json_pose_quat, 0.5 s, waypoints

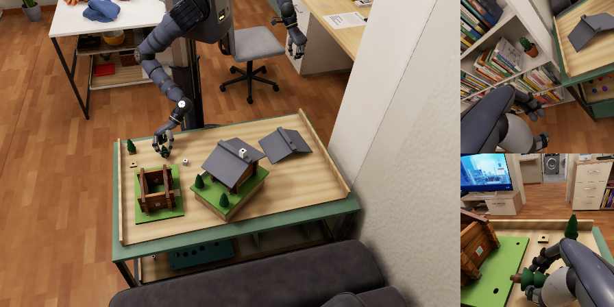R 71 -524 62, 34 -58 -75, -86 -50 0, 21, tips 15 27 124, 24 62 125, 6 65 125, -10 41 56, -22 42 51. L 419 220 217, 0 0 -100, -86 51 0, 24, tips 15 -27 124, 24 -66 125, 6 -66 125, -10 -40 66, -21 -39 60. Base. Camera 761 -1305 1144, -28 61 -74, 91 42 -1
{"right": {"position": [0.071, -0.524, 0.062], "rotation": [0.178, 0.810, -0.465, 0.310], "gripper": 0.021, "thumb": [0.015, 0.027, 0.124], "index": [0.024, 0.062, 0.125], "middle": [0.006, 0.065, 0.125], "ring": [-0.010, 0.041, 0.056], "little": [-0.022, 0.042, 0.051]}, "left": {"position": [0.419, 0.220, 0.217], "rotation": [0.000, 0.495, -0.869, 0.000], "gripper": 0.024, "thumb": [0.015, -0.027, 0.124], "index": [0.024, -0.066, 0.125], "middle": [0.006, -0.066, 0.125], "ring": [-0.010, -0.040, 0.066], "little": [-0.021, -0.039, 0.060]}, "base": [0.000, 0.000, 0.000]}

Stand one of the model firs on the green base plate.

{"right": {"position": [0.090, -0.537, 0.075], "rotation": [0.216, 0.915, -0.305, 0.155], "gripper": 0.006, "thumb": [0.016, 0.040, 0.121], "index": [0.023, 0.055, 0.123], "middle": [0.006, 0.057, 0.123], "ring": [-0.010, 0.044, 0.055], "little": [-0.021, 0.041, 0.051]}, "left": {"rotation": [-0.001, 0.495, -0.869, 0.000], "little": [-0.021, -0.039, 0.059]}}
